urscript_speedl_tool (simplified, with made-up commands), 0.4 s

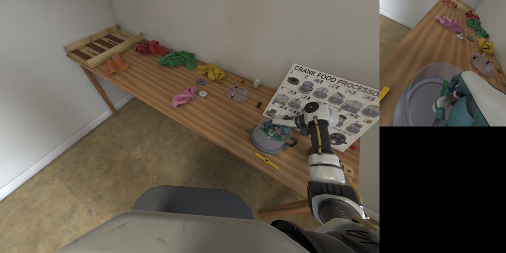R 413 633 384, -10 99 -11, -68 1 74, 11, tips 17 28 107, 18 64 108, 6 44 64, -10 43 57, -22 41 52. Base. Head 4 56. Camera 687, 0 83 56, 100 0 0

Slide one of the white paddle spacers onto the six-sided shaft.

speedl(in_tool([0.000, 0.001, 0.001, 0.00, 0.01, 0.00]), a=5)
rq_move(231)
set_thumb([0.000, -0.004, 0.005])
set_index([-0.003, 0.007, 0.003])
set_middle([0.000, 0.000, 0.000])
set_ring([0.000, 0.000, 0.000])
set_little([0.000, 0.000, 0.000])
set_base([0.000, 0.000, 0.000])
set_head([0.00, 0.00])
